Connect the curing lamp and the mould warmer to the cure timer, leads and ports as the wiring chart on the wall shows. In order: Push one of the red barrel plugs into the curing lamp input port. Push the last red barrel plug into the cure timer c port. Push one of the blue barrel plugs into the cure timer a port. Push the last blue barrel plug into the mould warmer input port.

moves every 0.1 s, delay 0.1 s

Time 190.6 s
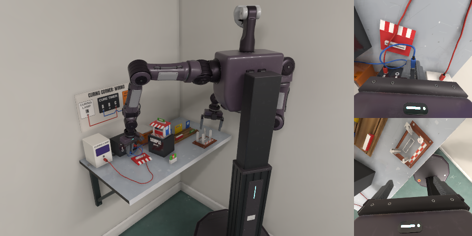C523 R552670598486599499599514504110e639638561 L428690561484597517434502425012e461557514

L499509503
L500503501
L501500500
hold
hold
hold
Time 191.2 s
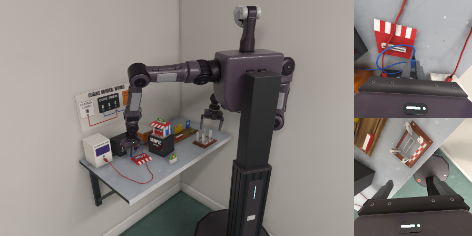C523 R552670597487599499599514504110e639638561 L427695563483597517432501427012e459561518

hold
hold
L500499500
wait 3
L497497503
L493496506
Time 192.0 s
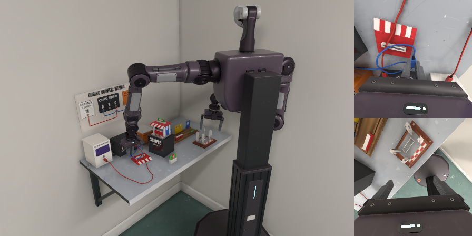C523 R552670597486599499599514504110e639638561 L427695563483597517432501427012e459561519

L490496508
L490497508
L491498510
L493500510
L494501508
